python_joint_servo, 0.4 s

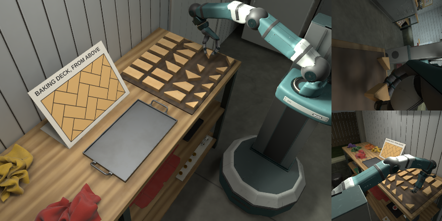R joints 93 65 47 110 134, 49 -533 76, 44 21 -87, -53 84 -7, 24, tips 15 27 124, 21 69 125, 4 63 125. Torso joints 639. Base. Camera 1250 94 1114, -52 -40 -76, -63 78 3
arm.servo_j([1.618, 1.133, 0.826, 1.927, 2.340])
arm.gripper.move(0.024)
arm.move_thumb(0.015, 0.027, 0.124)
arm.move_index(0.021, 0.069, 0.125)
arm.move_middle(0.004, 0.063, 0.125)
torso.move(0.639)
base.move(0.000, 0.000, 0.000)

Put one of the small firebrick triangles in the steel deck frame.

arm.servo_j([1.606, 1.108, 0.864, 1.889, 2.287])
arm.gripper.move(0.009)
arm.move_thumb(0.016, 0.039, 0.121)
arm.move_index(0.021, 0.061, 0.123)
arm.move_middle(0.004, 0.060, 0.123)
